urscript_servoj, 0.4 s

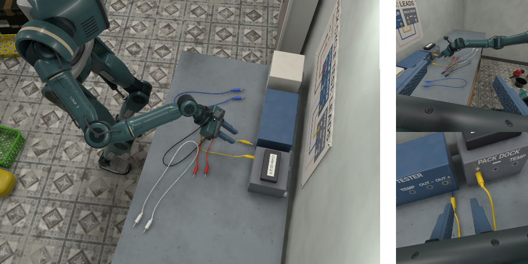R joints 51 36 -52 83 -157 57 47, 679 -255 901, 79 -5 -62, -6 -100 1, 29. L joints 29 40 20 122 -66 89 -33, 372 218 1183, 26 -94 -22, -96 -22 -20, 110. Torso joints 383. Base. Camera 711 -874 2043, -12 47 -88, 97 23 -1
servoj([0.8913, 0.6328, -0.9161, 1.4485, -2.7465, 0.9983, 0.8151]) # right
rq_move(189) # right
servoj([0.5025, 0.6911, 0.3546, 2.1217, -1.1463, 1.5589, -0.5825]) # left
rq_move(0) # left
set_torso([0.383])
set_base([0.000, 0.000, 0.0000])

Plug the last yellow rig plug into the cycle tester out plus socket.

servoj([0.8744, 0.6088, -0.9840, 1.5210, -2.8600, 1.0647, 0.9725]) # right
set_base([0.000, 0.000, 0.0003])
